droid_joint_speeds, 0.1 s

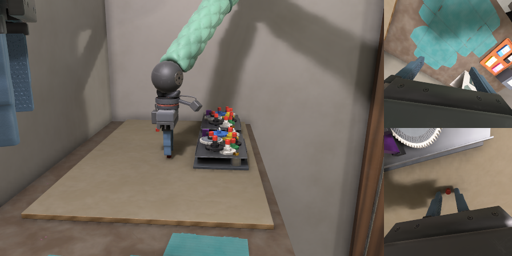R joints 3 92 -47 117 68 -51 59, 437 -601 839, 0 0 -100, 42 91 0, 31. L joints 79 28 -85 102 80 -92 74, 739 -13 1094, 0 0 -100, 0 100 0, 110. Torso joints 835. Base. Camera 693 297 1153, -33 -91 -26, -94 34 0

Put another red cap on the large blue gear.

[0.00, -0.04, 0.00, -0.02, -0.04, -0.01, 0.01, 0.72, 0.00, 0.00, 0.00, 0.00, 0.00, 0.00, 0.00, 0.00, -0.001, 0.000, 0.000, 0.00]
